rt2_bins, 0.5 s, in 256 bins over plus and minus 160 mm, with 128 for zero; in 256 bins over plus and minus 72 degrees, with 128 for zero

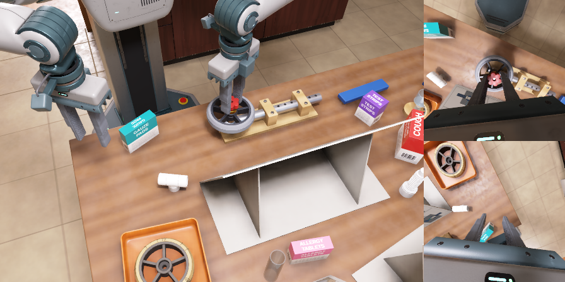R 595 -269 178, 0 1 -100, -70 -71 -1, 48. L 596 70 112, 0 0 -100, -40 92 0, 36. Camera 1137 -266 806, -53 27 -80, 46 89 0

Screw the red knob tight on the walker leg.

0 128 128 128 128 128 128 160 128 128 128 128 128 127 255
